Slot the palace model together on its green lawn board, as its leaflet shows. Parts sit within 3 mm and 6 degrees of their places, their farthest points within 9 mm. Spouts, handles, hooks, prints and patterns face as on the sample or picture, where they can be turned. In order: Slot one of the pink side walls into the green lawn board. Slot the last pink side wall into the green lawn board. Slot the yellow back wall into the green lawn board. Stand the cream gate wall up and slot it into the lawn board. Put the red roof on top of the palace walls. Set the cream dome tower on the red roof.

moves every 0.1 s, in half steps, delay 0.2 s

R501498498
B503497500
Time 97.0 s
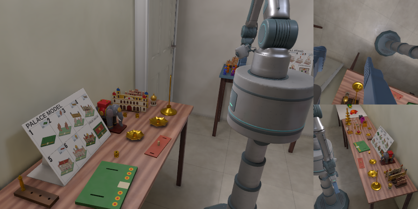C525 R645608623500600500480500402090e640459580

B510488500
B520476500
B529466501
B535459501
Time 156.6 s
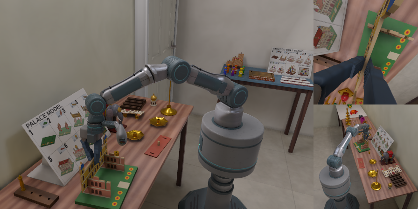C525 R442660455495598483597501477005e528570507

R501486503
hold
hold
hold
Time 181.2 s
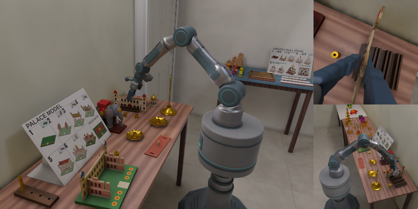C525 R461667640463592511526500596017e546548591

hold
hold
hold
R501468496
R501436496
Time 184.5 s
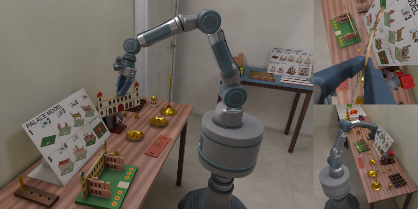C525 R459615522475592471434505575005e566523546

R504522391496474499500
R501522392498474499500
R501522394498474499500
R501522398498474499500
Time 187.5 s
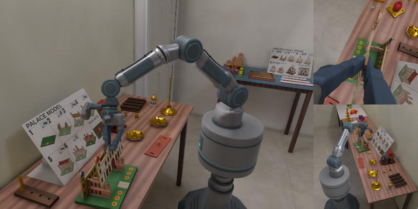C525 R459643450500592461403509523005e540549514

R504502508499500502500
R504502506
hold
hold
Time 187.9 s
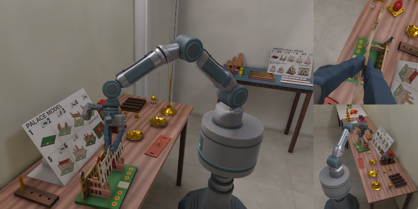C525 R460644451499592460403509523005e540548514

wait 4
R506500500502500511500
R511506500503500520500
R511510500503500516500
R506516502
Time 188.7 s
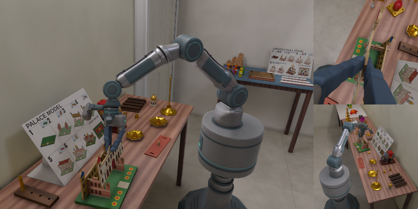C525 R460645451496592461403506523005e541547514

R499526502
R502532501
R502538501
R502538501
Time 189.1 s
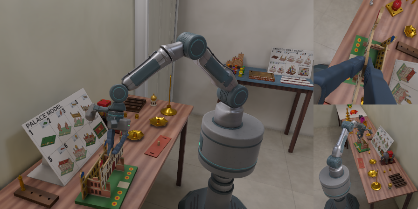C525 R461648451490592462403499523005e543546514

R502528501
hold
hold
hold
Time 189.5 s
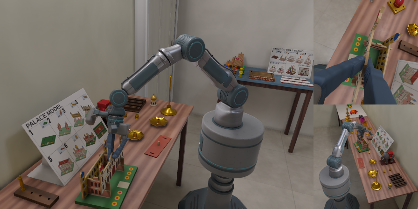C525 R461653451490592462403499523005e542548513

hold
R504510501500500500500
R504514499
R504518499
R503520499500500500500
R503520499
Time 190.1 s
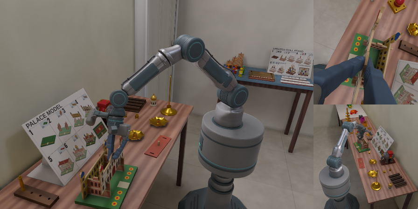C525 R461654451490592463403498523005e541548512

R504518501
R504518501
R504520501
R504520501
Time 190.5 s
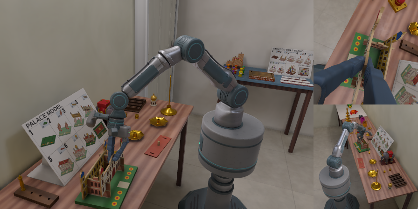C525 R461656451489592463403498523005e541549512

R504518501
R503508503
hold
hold
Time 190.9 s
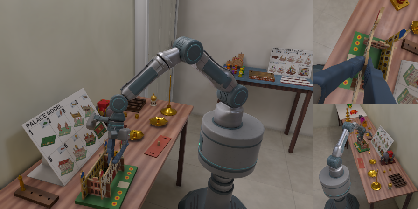C525 R461659450490592463403499523005e540550512

hold
R503516503
R503526503499500502500
R504536501
R503540499
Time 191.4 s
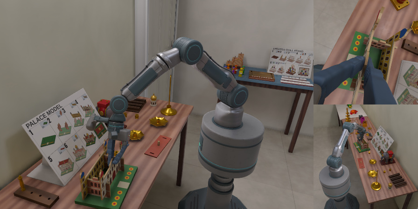C525 R461660451490592462403498523005e540550511

R503542499500500500500
R503536497
R504526499
hold
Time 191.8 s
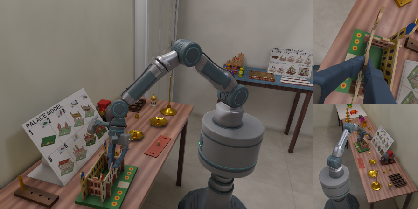C525 R461666451489592461403498523005e538553511

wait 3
R504508501
R504498501500500500512
R504496501
hold
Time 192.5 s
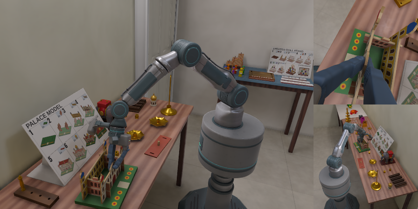C525 R461666451489592461403498524005e538553511

hold
hold
hold
R501466503
R498434506
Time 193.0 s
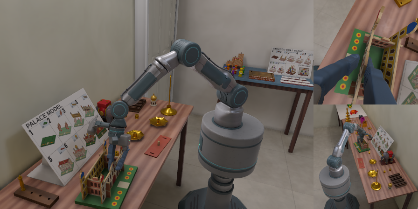C525 R460666451489592461403498524018e538552511

R500404511
R510400519
R525410541
R544434567503498499511
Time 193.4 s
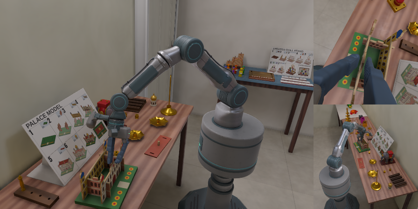C525 R460655451488591461403498524018e542547513

R554464586
R559490594503498499500
R560510597503498497500
R559520594
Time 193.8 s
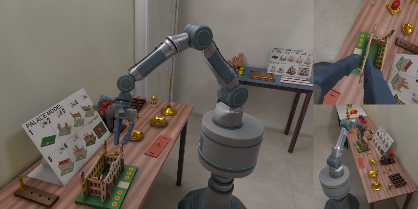C525 R468640464488592462403497523019e552535522

R559530594503498497500
R559534594
R558536592503498499500
R558538592503498499500
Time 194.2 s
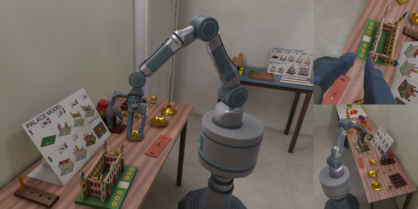C525 R480645484490592463402498522029e559528531

R558538592505498498500
R559538590
R555538588
R556540586503498499500
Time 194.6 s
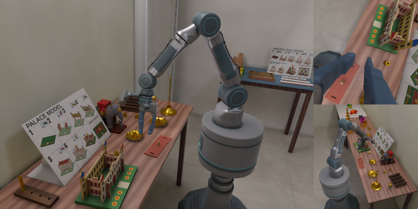C525 R492653503491593464402499521029e563525538

R551540583503498497500
R547540575
R542540565504500499500
R536540554
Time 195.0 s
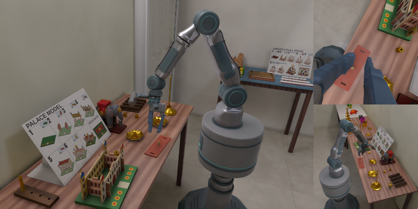C525 R503662521492594465402499520029e563524545

R524532534
R511522517
R505510504
hold
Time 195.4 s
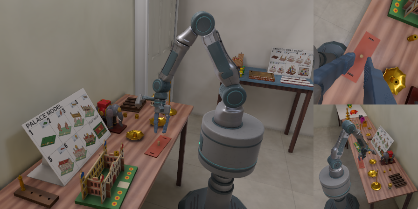C525 R509670532492594467402499520029e560526551

R503498499
R502498501
hold
hold
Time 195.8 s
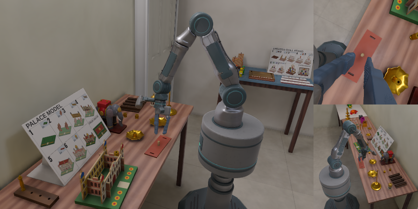C525 R510672533493594467402499520029e559527551

hold
hold
hold
R501500498
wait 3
R500516494500498500500
R498538487
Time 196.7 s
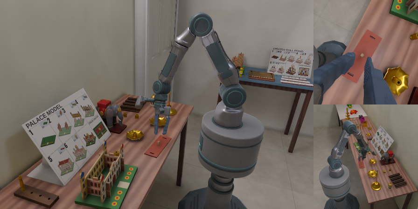C525 R510672532493594467402499520029e558527551

R501552481
R504552478
R508540484
R510524491500500500500
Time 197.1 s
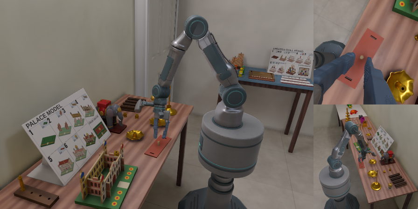C525 R509679530493594467402500519029e552531550

R508510496
hold
hold
R502498501500500500471
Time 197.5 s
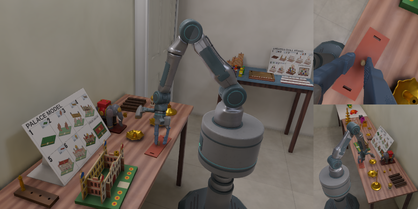C525 R510685528493594467402500519029e547535548

hold
hold
hold
hold
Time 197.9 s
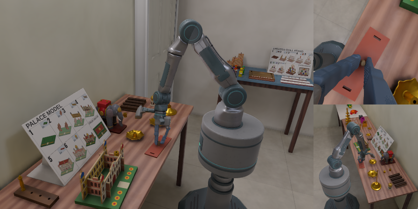C525 R510685528494594467402500519012e547535548

hold
R501468498
R499436496
R495408492
R488396485
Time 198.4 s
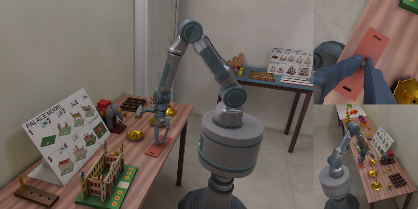C525 R510683527494594467402500519012e548534548

R477392475500498500500
R470398461500496500500
R460410447498494499500
R451422437498494499500
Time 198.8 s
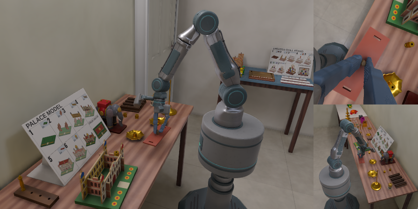C525 R507660523493594468402499518012e568522545

R441438427498494499500
R437450422500494500500
R435464416499492502500
R434474414497492501500
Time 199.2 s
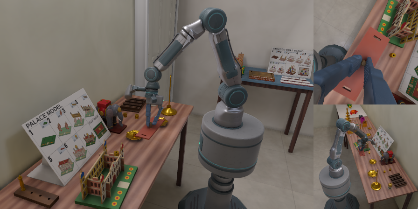C525 R496645509496595468401500513012e568522540

R432484413497492501500
R429492414497494501500
R432496413497494501500
R432496413497492501500
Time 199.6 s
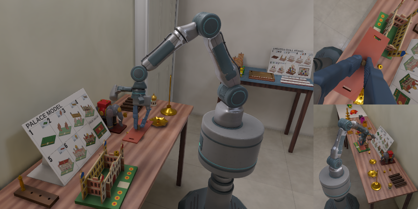C525 R483641493498595468400500508012e560527534

R432496413499492502500
R431498415499494502500
R433500420497494503500
R438504424497494503500
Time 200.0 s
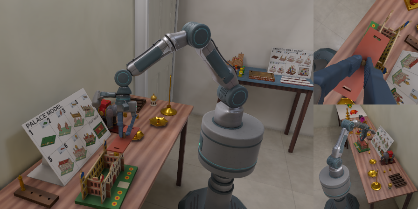C525 R468641474500595468400501502012e548537524

R446510433497494501500
R455514443497496501500
R471516464497496501500
R487514483
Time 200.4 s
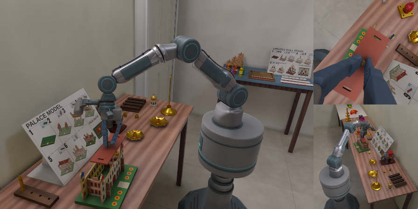C525 R455642458501595468400501498012e537552515

R499508497499500502500
hold
hold
hold
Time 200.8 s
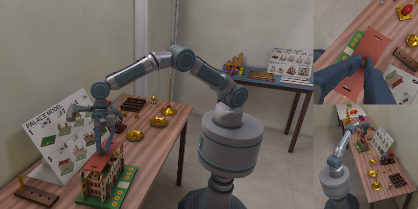C525 R450646452502594467400500496012e533559512

R502496501
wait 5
R503496503
hold
R503494503
hold
hold
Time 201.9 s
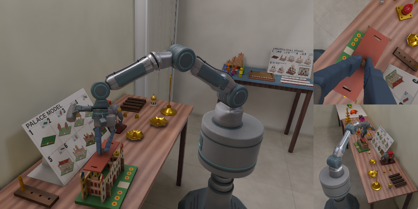C525 R450646453501594467400500496012e533558512

R504504506499500502500
R504512508499500504500
R504518506
R503520503
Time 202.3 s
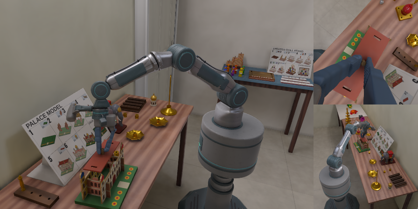C525 R450646453501594467400500496012e533558512

R502530501497500501500
R502534501
R503530503496500501500
R503520503
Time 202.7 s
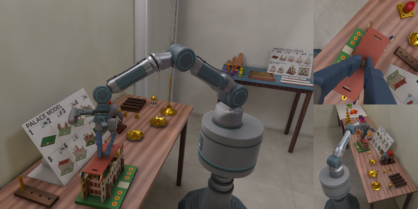C525 R450651453500594466400498496012e533559512

R503508503
hold
hold
hold
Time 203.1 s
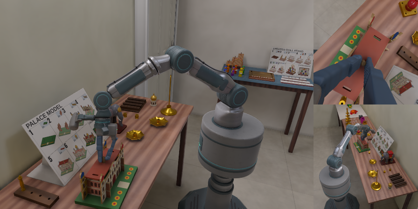C525 R450657454500593464400498496012e532560512

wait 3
R502498501
R501504503
R501506503
R502506505
R502504505
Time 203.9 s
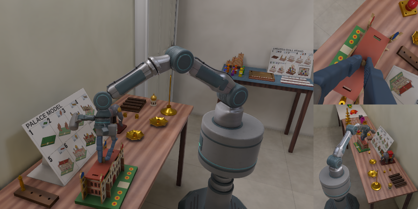C525 R450658454499593464400498496012e531561512

R503506503502500501500
R504508501
R504508501503500499500
R503506499
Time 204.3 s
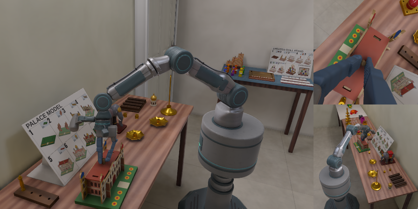C525 R450659454499594465400498496012e531561512

R501506496502500501500
R501502496
R503498497
R503496503
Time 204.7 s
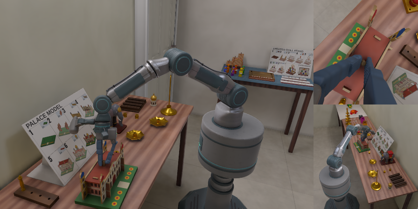C525 R450662454500594466400498496012e530563511

hold
hold
hold
hold
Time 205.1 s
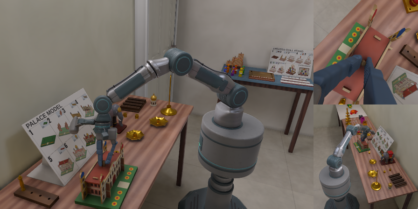C525 R450662454499594466400498496012e530563511

hold
R501500498
R501502496
R501502496
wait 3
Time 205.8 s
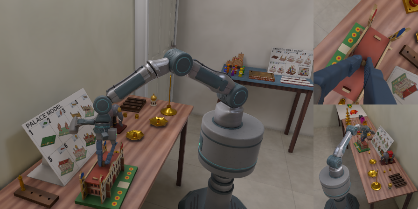C525 R450662453499594466400498496012e530563511

hold
hold
hold
hold
R501500503500500500517
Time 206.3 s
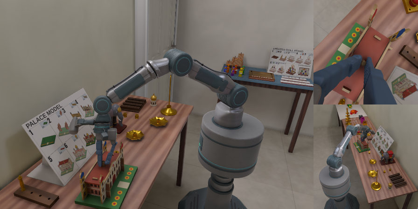C525 R450662453499594466400498496012e530564511

R501496503
hold
R501496503
hold
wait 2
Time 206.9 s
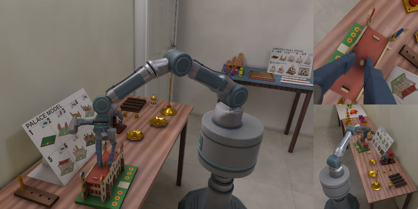C525 R449662453499594466400498496028e530564511

hold
R502466501
R500436506
R505418532502500501500
R515426565506500500500
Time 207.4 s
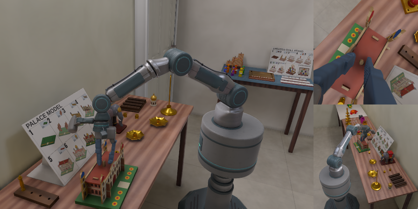C525 R449658453499594466400498496029e530563511

R522442591509498499500
R527462606511498500537
R529478613513500500500
R530486615513500500500
